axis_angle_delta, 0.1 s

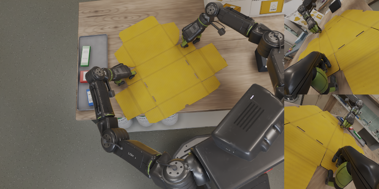R 577 -164 862, -1 8 -100, 2 100 8, 14, tips 17 27 106, 17 67 108, 6 43 75, -10 40 67, -22 39 59. L 570 195 858, 1 -7 -100, -4 100 -7, 14, tips 17 -26 106, 17 -67 107, 6 -43 75, -10 -40 66, -21 -39 59. Base. Camera 9 262 2179, 33 -7 -94, -47 -88 -10

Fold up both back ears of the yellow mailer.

right position: 0.0 0.0 0.0; gripper: 1.3; thumb: 0.0 0.0 0.0; index: 0.0 0.0 0.0; middle: 0.0 0.0 0.0; ring: 0.0 0.0 0.0; little: 0.0 0.0 0.0
left position: -0.1 0.0 0.0; rotation: 0.93 -0.35 -0.15 0.1; gripper: 1.4; thumb: 0.0 0.0 0.0; index: -0.1 -0.1 0.1; middle: 0.0 0.0 0.0; ring: 0.0 0.0 0.1; little: 0.0 0.0 0.0
base: 0.0 0.0 0.0
